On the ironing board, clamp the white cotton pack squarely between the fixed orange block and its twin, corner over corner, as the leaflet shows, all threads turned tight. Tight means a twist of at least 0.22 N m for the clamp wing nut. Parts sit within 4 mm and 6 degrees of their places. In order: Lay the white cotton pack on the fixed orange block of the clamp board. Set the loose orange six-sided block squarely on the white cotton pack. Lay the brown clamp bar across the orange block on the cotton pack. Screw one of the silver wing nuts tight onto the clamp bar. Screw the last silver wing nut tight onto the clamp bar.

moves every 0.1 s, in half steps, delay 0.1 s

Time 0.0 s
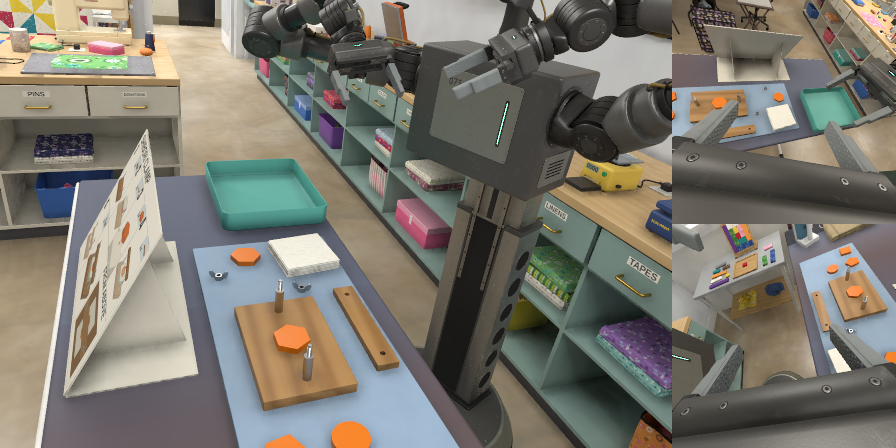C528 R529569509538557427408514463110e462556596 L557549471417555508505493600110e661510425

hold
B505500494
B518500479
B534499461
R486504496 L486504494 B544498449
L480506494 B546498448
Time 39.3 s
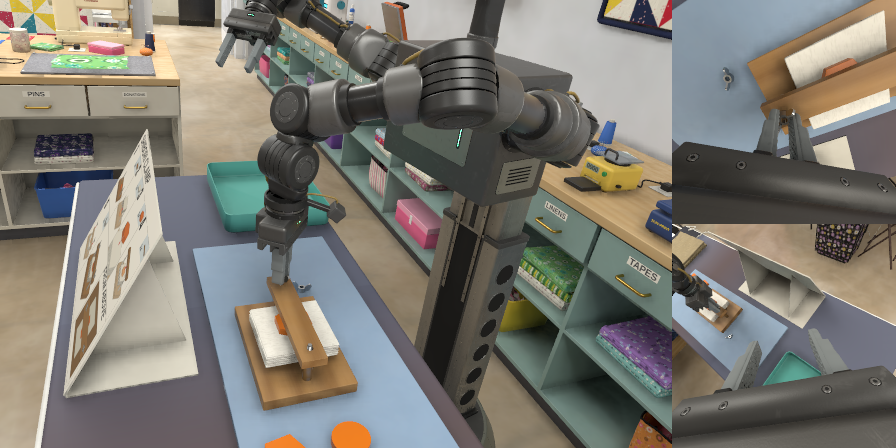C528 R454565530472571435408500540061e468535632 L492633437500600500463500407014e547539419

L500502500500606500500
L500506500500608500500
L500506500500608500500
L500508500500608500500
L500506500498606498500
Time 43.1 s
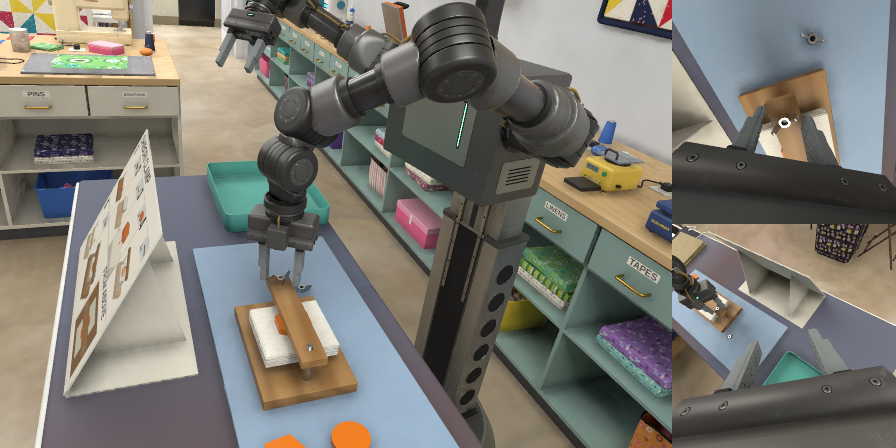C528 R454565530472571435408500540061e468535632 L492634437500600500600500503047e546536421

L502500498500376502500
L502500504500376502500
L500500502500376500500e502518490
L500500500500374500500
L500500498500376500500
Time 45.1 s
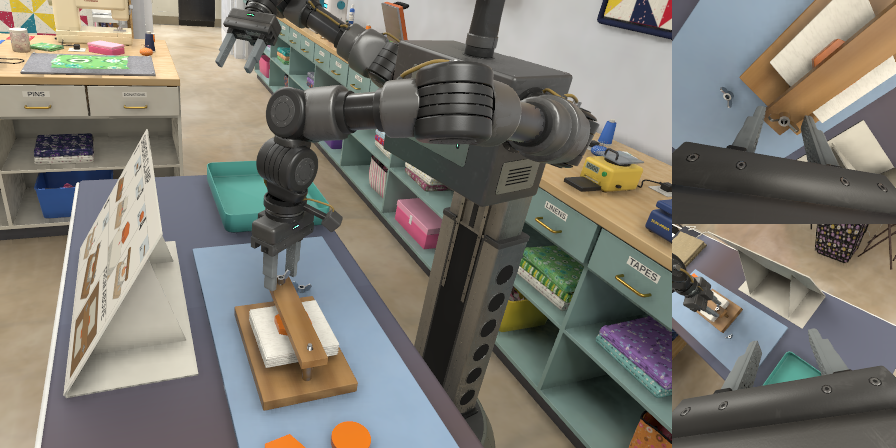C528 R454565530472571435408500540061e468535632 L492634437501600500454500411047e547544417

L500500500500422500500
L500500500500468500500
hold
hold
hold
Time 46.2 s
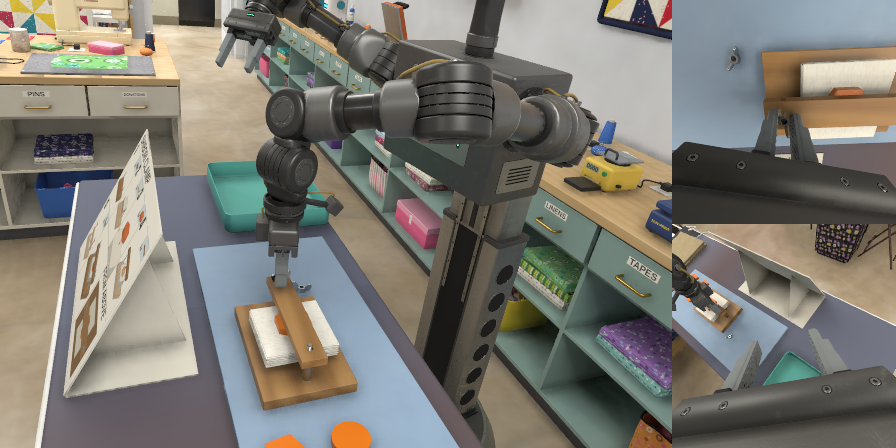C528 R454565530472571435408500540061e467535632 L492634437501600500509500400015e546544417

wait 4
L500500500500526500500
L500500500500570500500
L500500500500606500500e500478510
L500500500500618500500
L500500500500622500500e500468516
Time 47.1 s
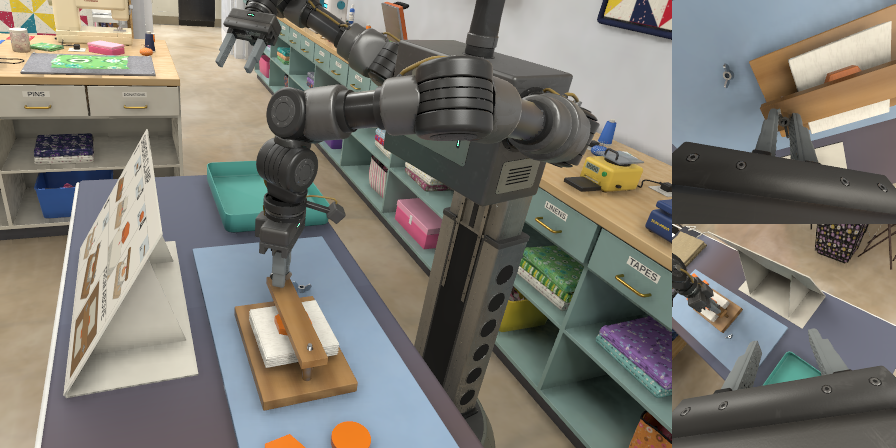C528 R454565530472571435408500540061e467535632 L492634437501600500470500405015e546542418

L500500500500622500500
L500500500500620500500
L500500500500620500500e500490506
L500500500500620500500
L502500500500622500500e500500500
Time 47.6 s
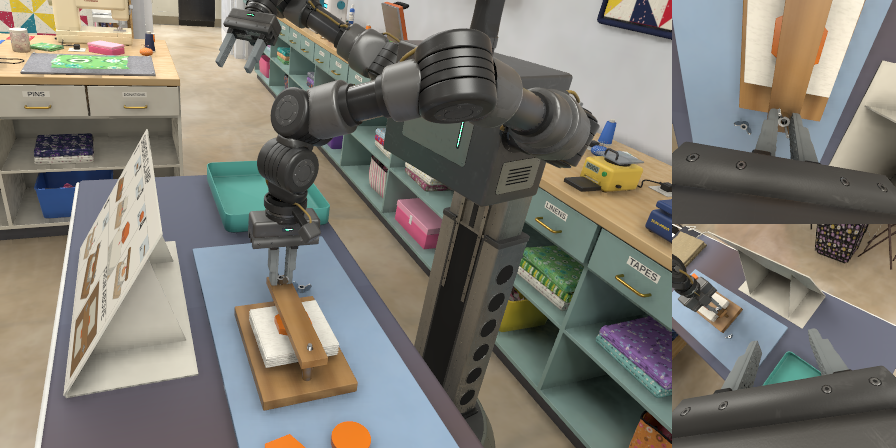C528 R454565530472571435408500540061e468535632 L492634437500600500402500478015e546536421

L502500500498622500500e500502498
L502500500498620498500e500504498
L502500500498620498500
L502500500500620498500e498500502
L502500500500620500500e500506496
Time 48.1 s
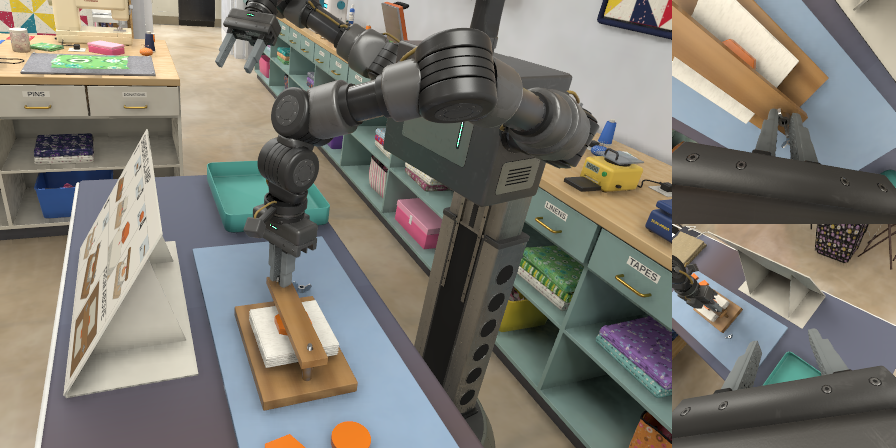C528 R454565530472571435408500540061e468535632 L492634437500600500433500574015e546536421

L502500500500622500500
L502500500500622500500e500502498
L502500500500620498500
L502500500500620498500e500506496
L502500500498622500500
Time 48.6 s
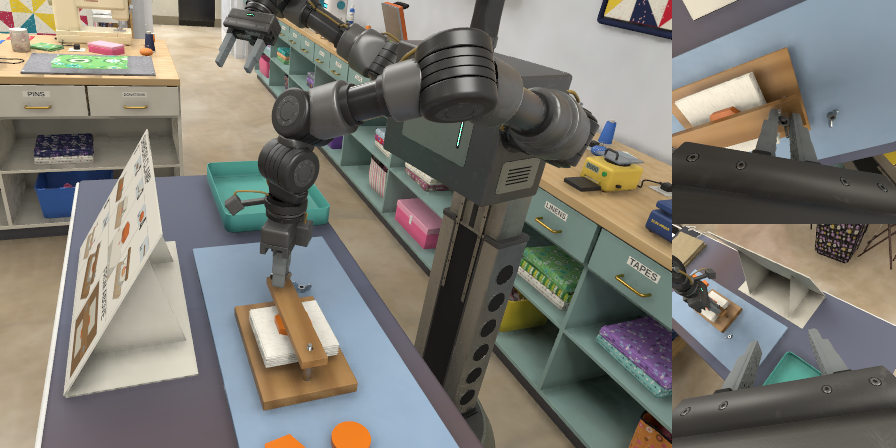C528 R454565530472571435408500540061e467535632 L492634437500600500539500592015e546536421

L502500500500620500500e502504496
L502500500500620500500e500504498
L502500500500622498500e500504498
L502500500500622498500
L500500500500620498500
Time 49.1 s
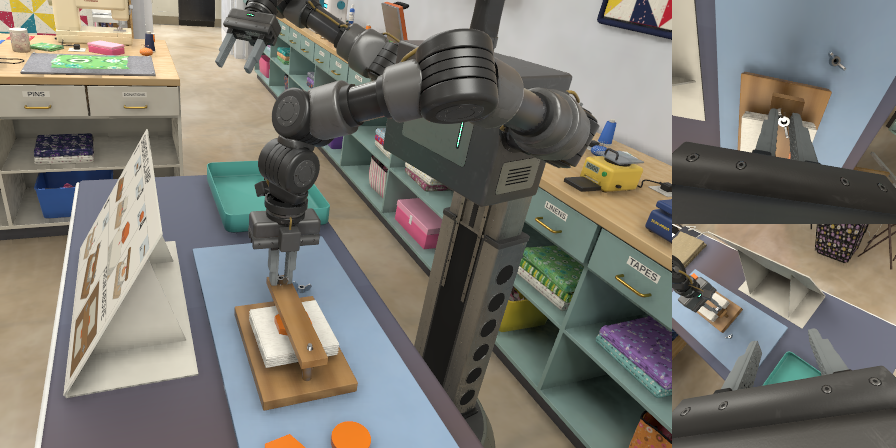C528 R454565530472571435408500540061e468535632 L492634437499600500598500522015e547536420

L500500500500622500500
L502500500498596500500
L502500500498552500500
L502500500500516498500
hold
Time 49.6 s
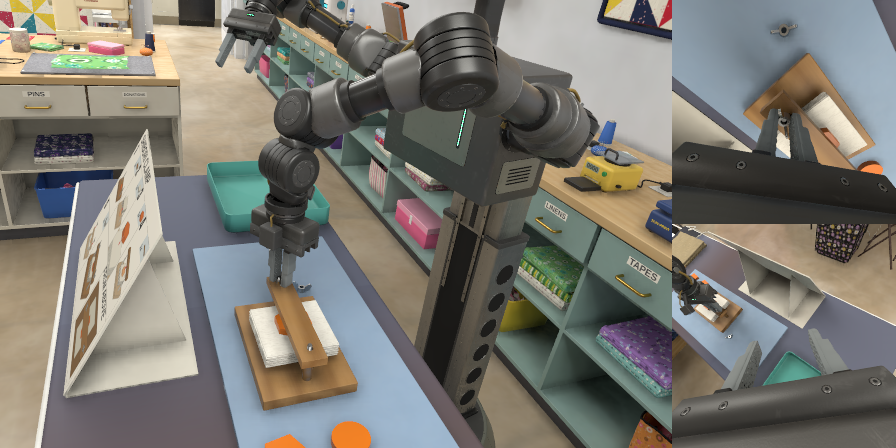C528 R454565530472571435408500540061e468535632 L492634437500600500581500442015e546532424

hold
L500500500500488500532
L500500500500470500500
L500498500500434500500
L500498500500400500500
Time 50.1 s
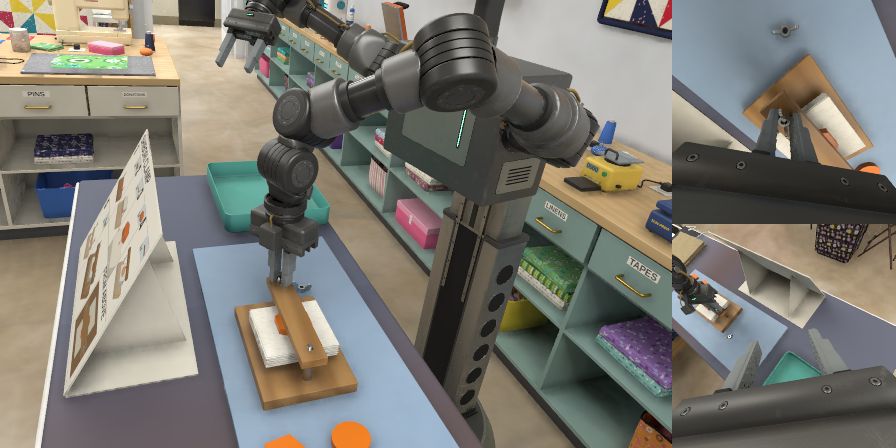C528 R454565530472571435408500540061e468535632 L492634437500600501585500448022e546533423

L500498498498380500500
L500498498498376500500
L500498500500376502500
L500498500500376502500
L500500500500376500500
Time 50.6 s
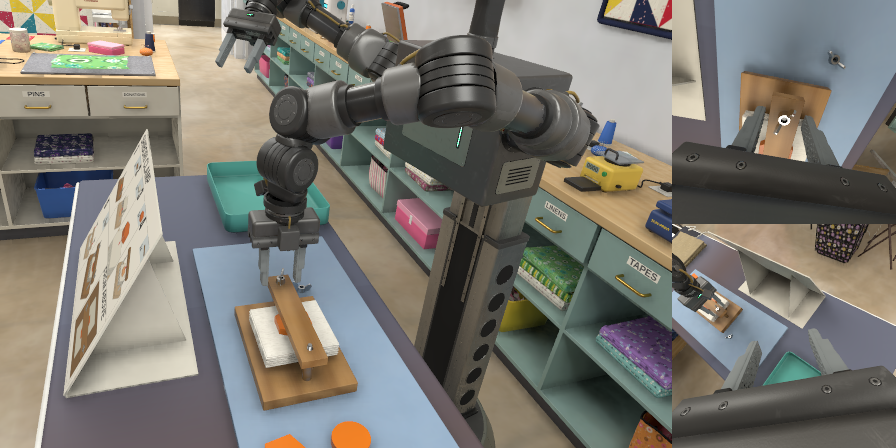C528 R454565530472571435408500540061e467535632 L492634437500600500586500551047e547540418

L500500500500374500500e498518494
L500500502500374500500
L500500502500374500500e500510496
L502500500500376500500
L500498500500376502500e502500498
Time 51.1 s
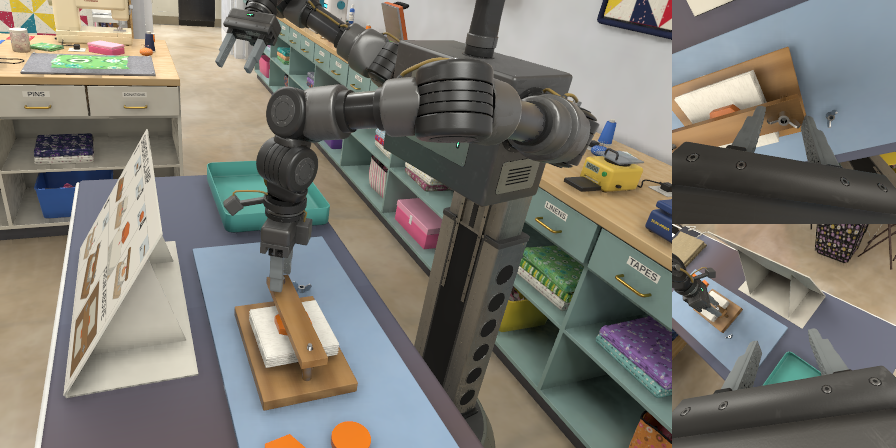C528 R454565530472571435408500540061e467535632 L492634437501600500506500600047e547544417

L502500500500374500500e502496500
L500500500500376500500e500494502
L500500500500376500500e500500500
L500500500500374500500e500500500
L500500500500374500500e502502498
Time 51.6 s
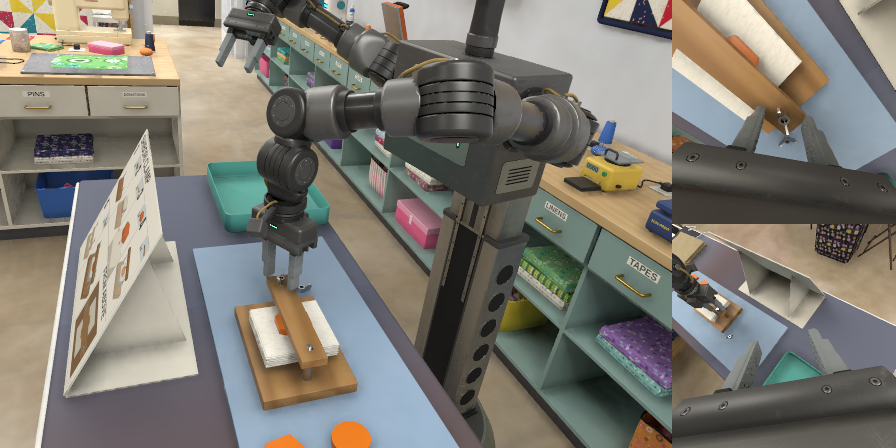C528 R454565530472571435408500540061e467535632 L492634437500600500415500553047e547544417

L500500500500374500500e502496500
L500500500500376502500
L502498500500374500500e502500498
L502500500500376500500e500500500
L500500500500376500500e498494504
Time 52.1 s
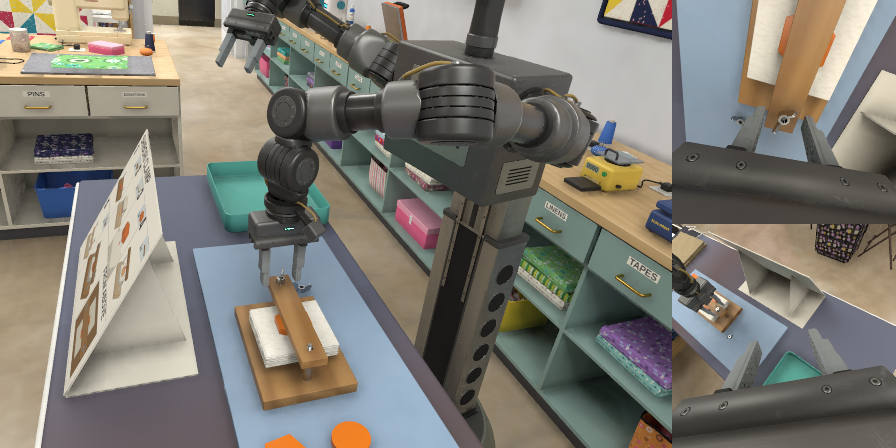C528 R454565530472571435408500540061e468535632 L492634437500600500414500449047e547545416

L500500500500374500500e500500500
L500498500500376500500e500496502
L500500500500376502500e500500500
L500500500500378502500
L500500500500394500500
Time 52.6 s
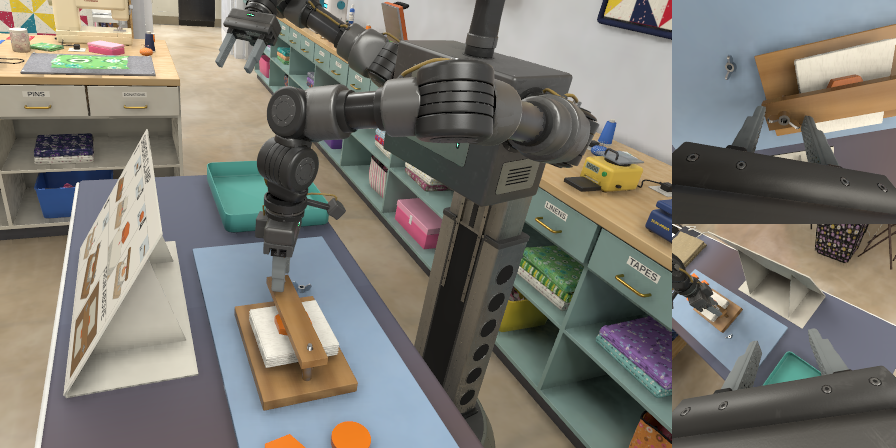C528 R454565530472571435408500540061e468535632 L492634437500600500514500401047e547545416

L502500498500416500500
L500500500500426500500e500526492
L500500500500444502500e500540488
L500500500500470500500
hold
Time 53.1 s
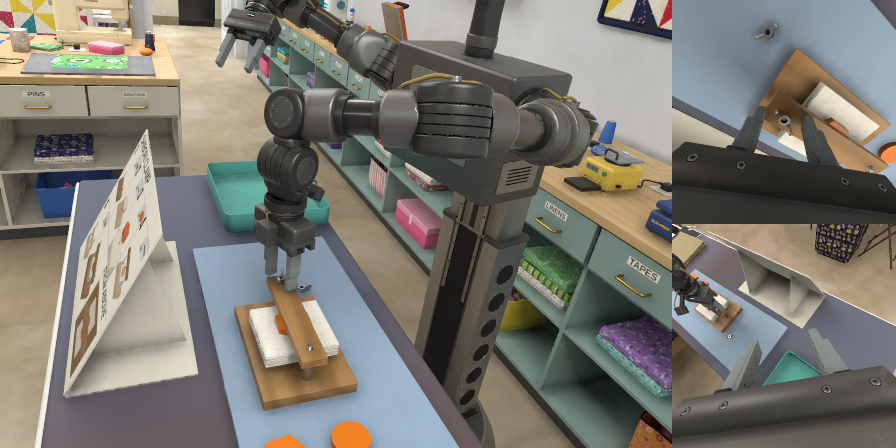C528 R454565530472571435408500540061e468535632 L492634437500600500570500429047e547550415

L500500500500500500500
hold
L500500502500500500460
L500500500500500500460
L500500500500500500460
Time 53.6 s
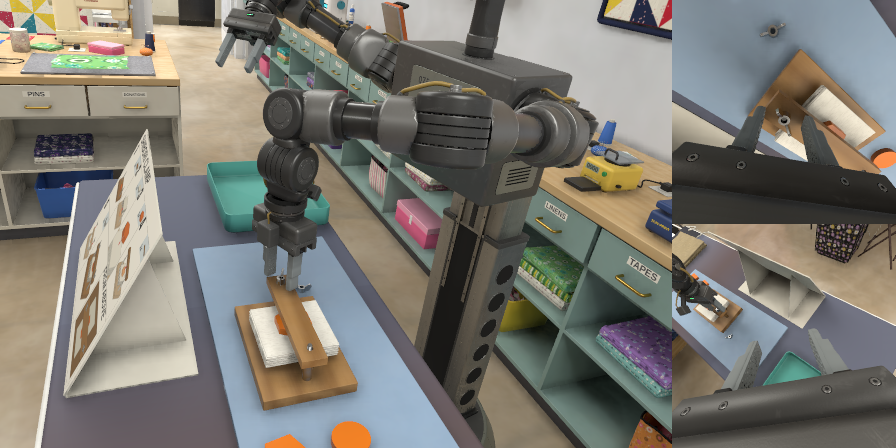C528 R454565530472571435408500540061e468535632 L492634437500600500573500431047e547552414

L502500500500500500460
L502500500500500500469
hold
hold
hold
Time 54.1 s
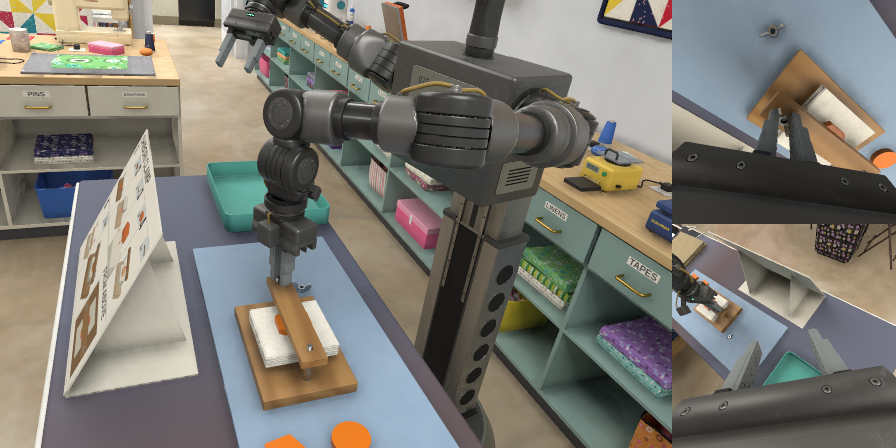C528 R454565530472571435408500540061e468535632 L492634437500600499573500431014e547552414

L500500500500508500500
L500500500500550500500e502466508
L500500500500596500500e502448514
L500500500500622500500
L500500500500628498500e502466512
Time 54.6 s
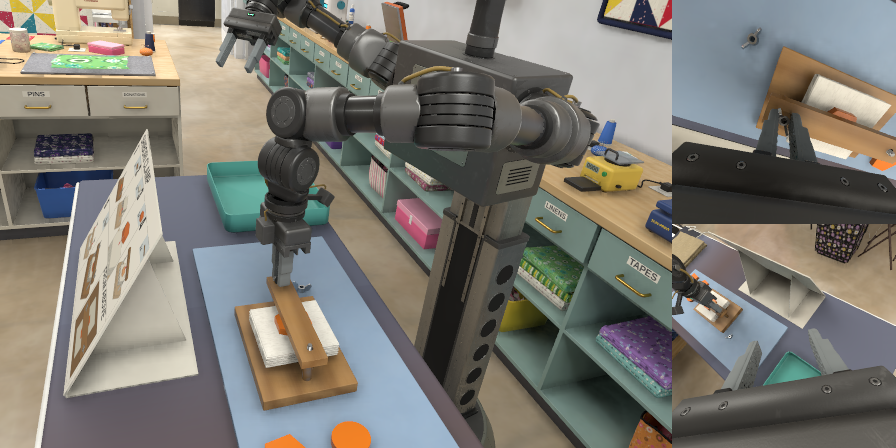C528 R454565530472571435408500540061e467535632 L492634437499600500528500404014e547545416

L500500500500628498500
L500500500500628500500
L500500500500628500500
L500500500500630498500
L500500500500630498500
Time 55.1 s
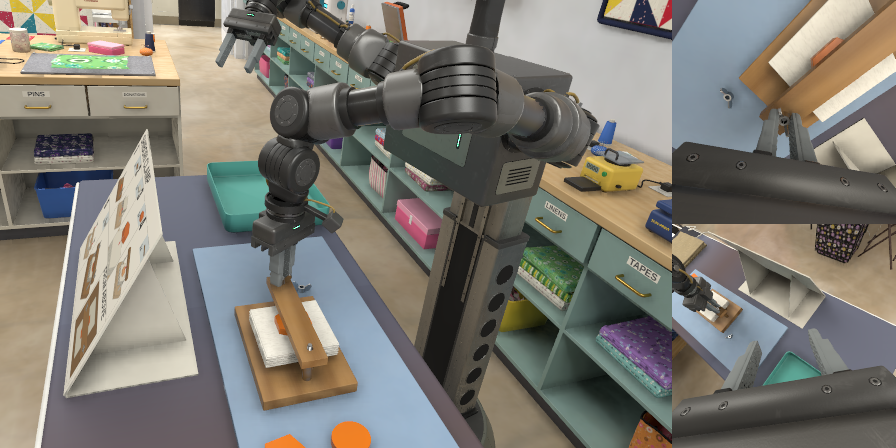C528 R454565530472571435408500540061e468535632 L492634437499600500434500424014e547540418

L500500500500628500500
L500500500500628500500
L500500500498628500500e498490508
L500500500498630500500e498500502
L500500500500628500500e500502498
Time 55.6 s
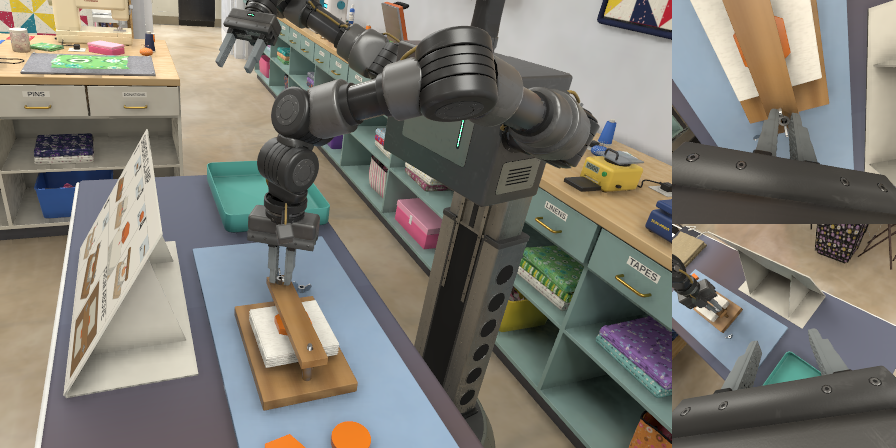C528 R454565530472571435408500540061e468535632 L492634437500600500406500535014e546536421

L500500500500630498500e500504498
L500500500500628500500
L502500500500630500500e500500500
L502500500500628500500e500500500
L502500500500628498500e500500500
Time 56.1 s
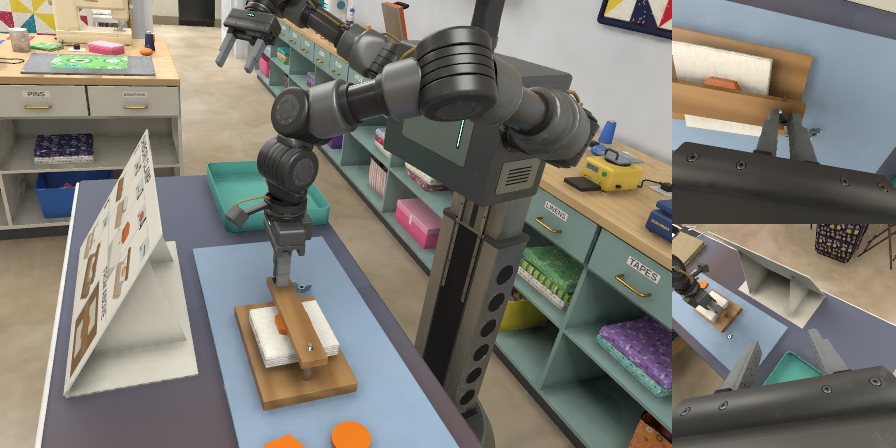C528 R454565530472571435408500540061e468535632 L492634437500600500480500598014e546536421

L502500500500628498500e498502500
L500500500500628500500
L500500500500628500500e500504498
L500500500500628500500
L500500500500628500500e500504498
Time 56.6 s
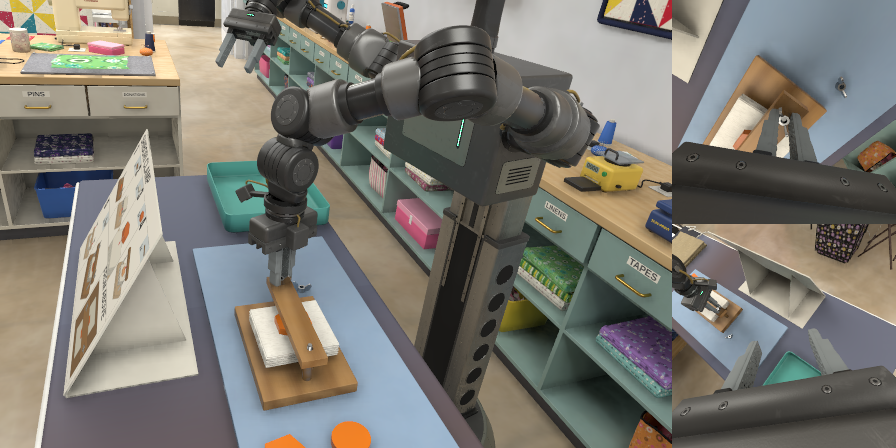C528 R454565530472571435408500540061e468535632 L492634437500600500585500553014e546536421

L500500500500628500500
L500500500500630500500
L500500500498630500500
L500500498498622500500
L500500498498580498500
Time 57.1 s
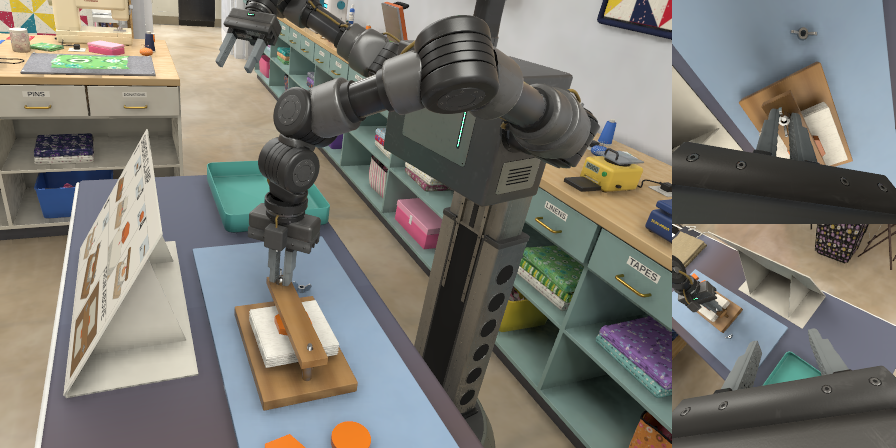C528 R454565530472571435408500540061e468535632 L492634437499600500591501458014e546533423

L500500500500534498500
hold
hold
hold
L500500500500488500533
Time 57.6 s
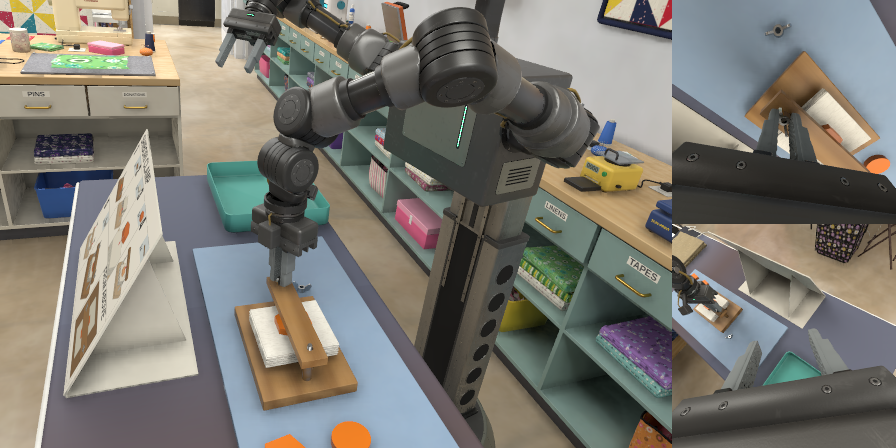C528 R454565530472571435408500540061e468535632 L492634437500600500578500437014e546531425

L500500500500470500500
L500500500500434502500
L500500500500400502500
L502500500500380502500
L500500500500374500500
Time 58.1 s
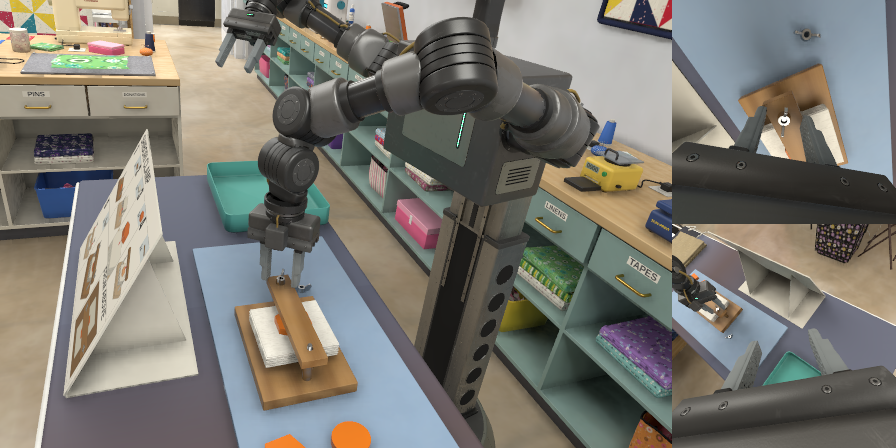C528 R454565530472571435408500540061e468535632 L492634437500600500599500484047e546534423

L500500500502374500500
L500500500502374502500
L500502500500376502500
L500500498500374500500
L500500500500376500500e500520492
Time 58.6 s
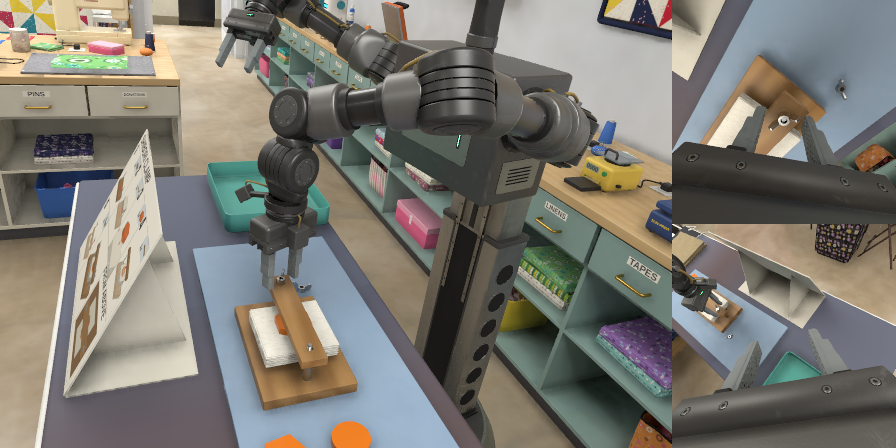C528 R454565530472571435408500540061e468535632 L492634437500600500552500586047e547542417

L500500500500374500500
L502500502500374500500e498506500
L500500500500376500500
L500500500500374500500e500494502
L502500500500374500500
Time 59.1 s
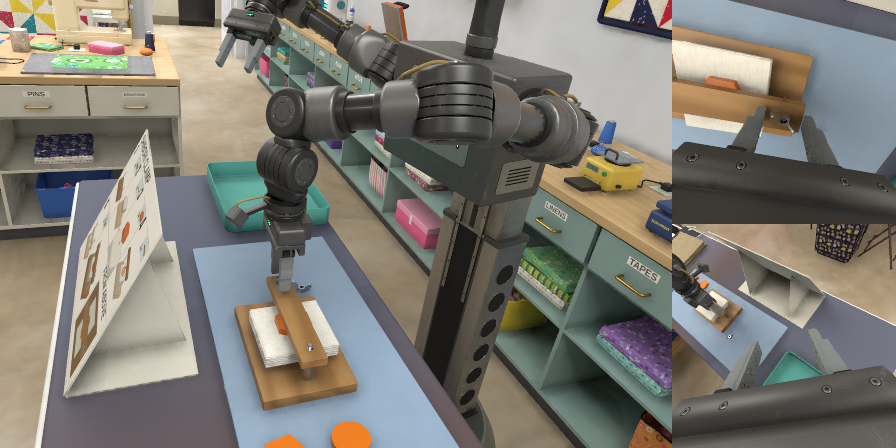C528 R454565530472571435408500540061e468535632 L492634437500600500458500591047e547545417

L500498500500376502500e500492502
L502500500500376500500
L500500500500376500500e500492504
L500502500500374500500
L500500500500374500500e500496502
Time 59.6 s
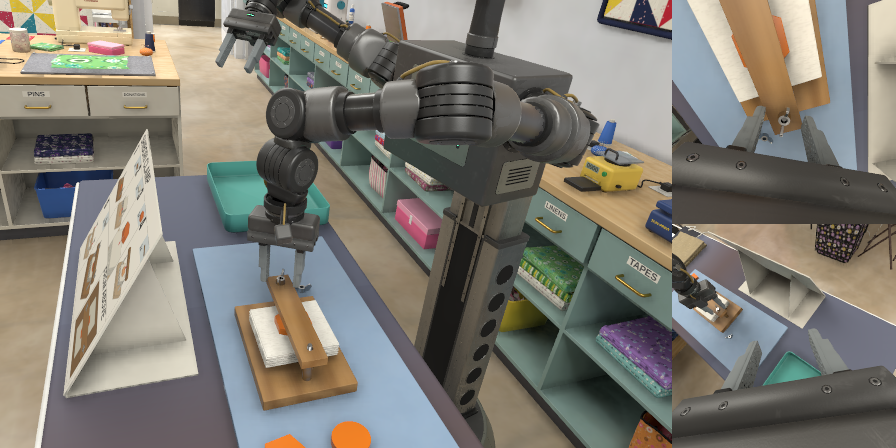C528 R454565530472571435408500540061e467535632 L492634437500600500400500506047e547545417

L502500500500374500500
L500498500500374500500e500494502
L500500500500374500500e500500500
L500498500500376502500e502494500
L502500500500376502500e502504496
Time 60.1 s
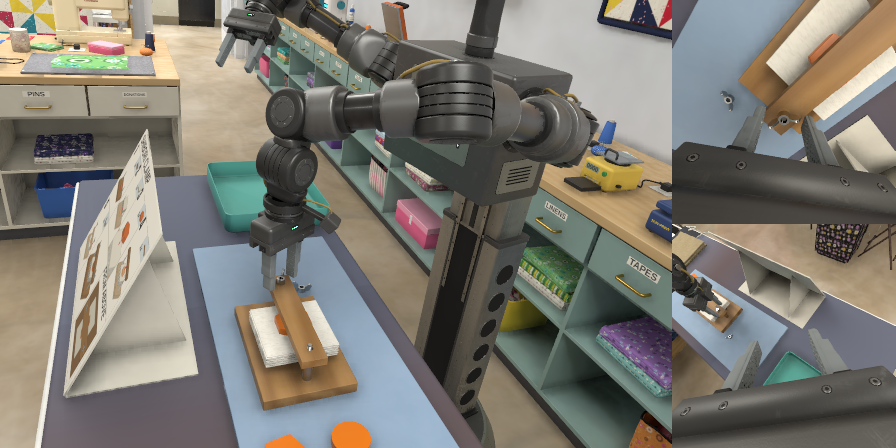C528 R454565530472571435408500540061e467535632 L492634437500600500448500415047e546544417

L500500500500374500500e502496500
L500500500500374500500
L500500500500376500500e502512494
L500500500500384502500
L500500500500424500500
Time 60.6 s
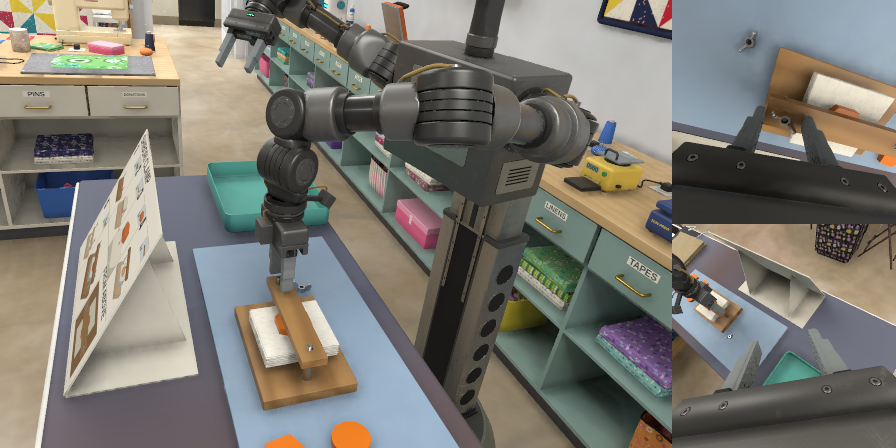C528 R454565530472571435408500540061e468535632 L492634437500600500551500414047e547546416

L500500500500468500500
L502500500500494500500
hold
hold
L500500500500500500460
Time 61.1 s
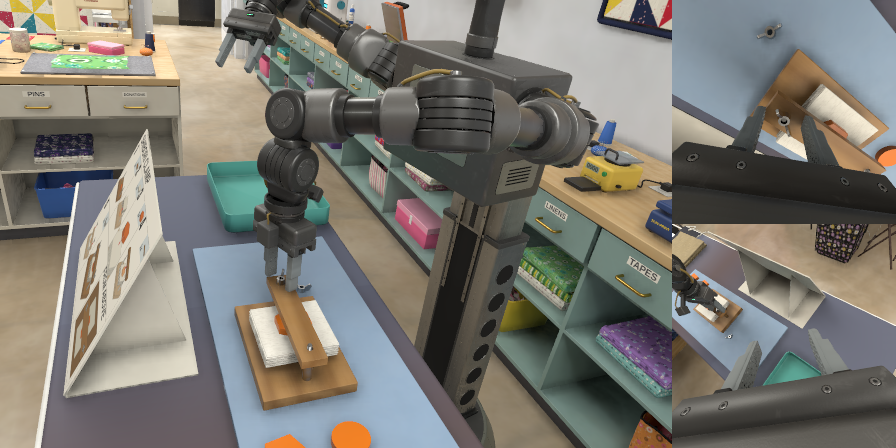C528 R454565530472571435408500540061e468535632 L492634437500600500570500428047e547548415

L500500500500500500460
L500500500500500500460
L500500500500500500472
hold
hold
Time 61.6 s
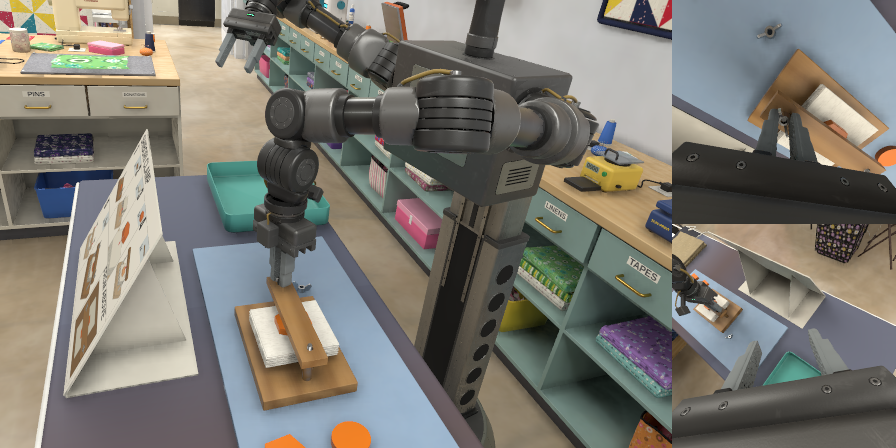C528 R454565530472571435408500540061e468535632 L492634437500600500570500428014e547548415

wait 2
L500500500502528500500
L500500500502574500500e502482504
L500500500500612500500
L500500500500626500500
L500500500500628500500
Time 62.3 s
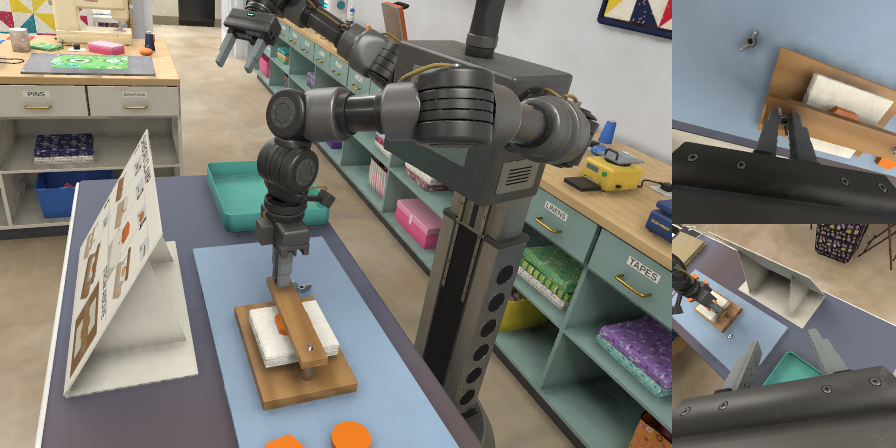C528 R454565530472571435408500540061e468535632 L492634437500600500524500403014e547544417

L500500500500628500500e498472514
L500500500500610500500
L500500500500580500500
L500500500500556500500
L500500500500544500500
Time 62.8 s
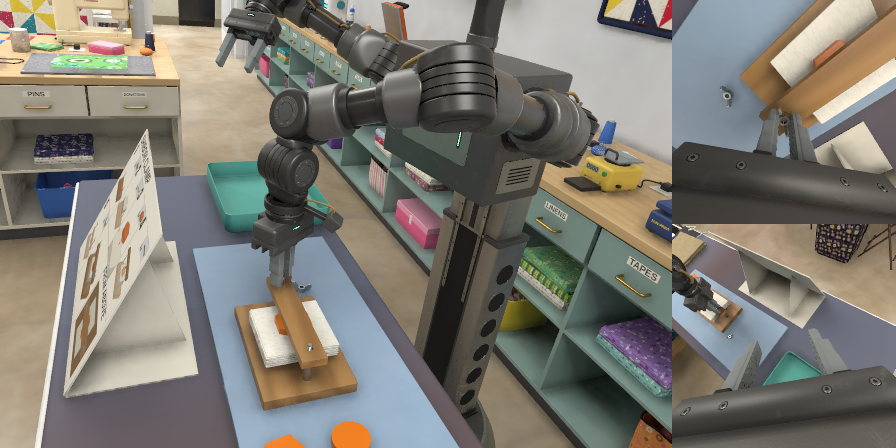C528 R454565530472571435408500540061e467535632 L492634437500600500442500418014e547540419

L500500500500542500500
L500500500498542500500
L500500500498560500500e496482514
L500500500500590498500e498488510
L500500500500616498500
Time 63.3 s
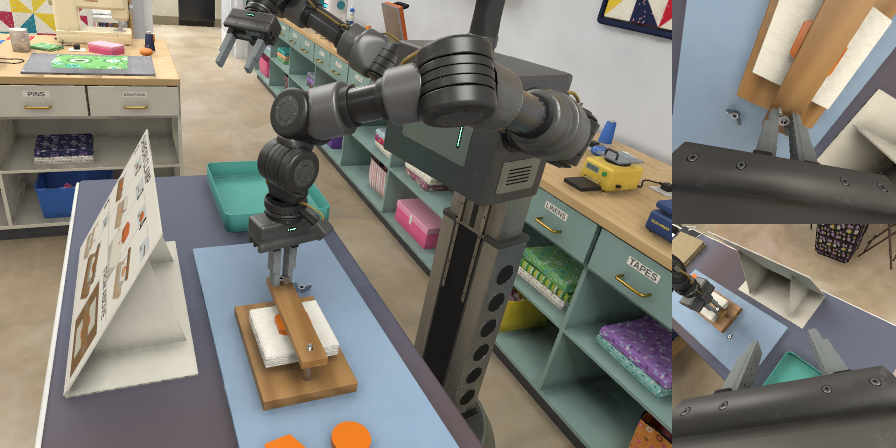C528 R454565530472571435408500540061e467535632 L492634437500600500414500449014e546537420

L500500500500626500500e500502500
L500500500500628500500e500504498
L500500500500628500500e500502498
L500500500500630500500e500502498
L500500500500630500500
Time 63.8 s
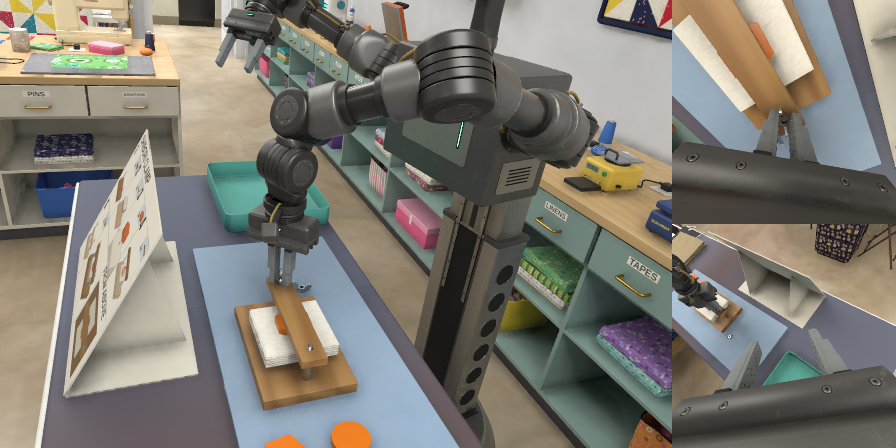C528 R454565530472571435408500540061e468535632 L492634437500600500413500549014e546536421

L500500500500630500500e500502498
L500500500500628500500e500502498
L500500500500628500500e500502498
L500500500500628500500e500504498
L500500500500628500500
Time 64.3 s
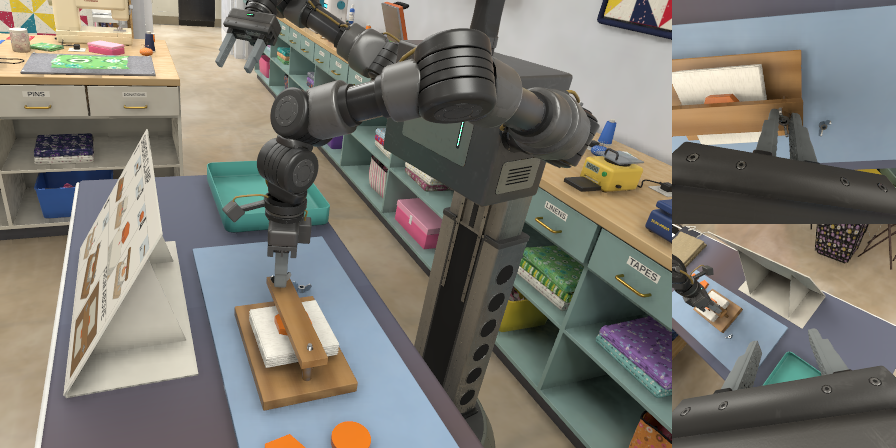C528 R454565530472571435408500540061e467535632 L492634437500600500516500599014e546537421

L500500500500628500500e500504498
L500500500498630500500
L500500500500628500500e500502498
L500500500500628500500
L500500500500626500500
